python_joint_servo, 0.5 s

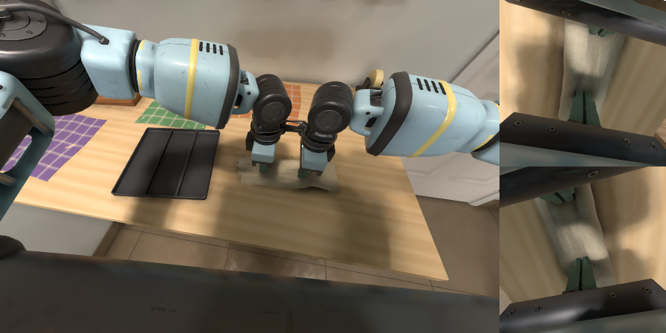R joints 120 31 -96 106 87 -84 -10, 484 -115 23, -1 0 -100, 100 -10 0, 2. L joints 134 8 -112 90 104 -69 -18, 493 -7 25, -1 -1 -100, -100 10 1, 2. Torso joints 342. Base. Head 5 55. Camera 207 6 431, 57 5 -82, 9 -100 0
right.servo_j([2.096, 0.549, -1.668, 1.843, 1.525, -1.474, -0.177])
right.gripper.move(0.002)
left.servo_j([2.336, 0.145, -1.962, 1.578, 1.809, -1.208, -0.322])
left.gripper.move(0.002)
torso.move(0.342)
base.move(0.000, 0.000, 0.000)
head.move(0.087, 0.961)

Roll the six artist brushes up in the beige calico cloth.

right.servo_j([2.092, 0.534, -1.664, 1.785, 1.526, -1.475, -0.220])
right.gripper.move(0.006)
left.servo_j([2.319, 0.133, -1.955, 1.515, 1.813, -1.224, -0.366])
left.gripper.move(0.006)
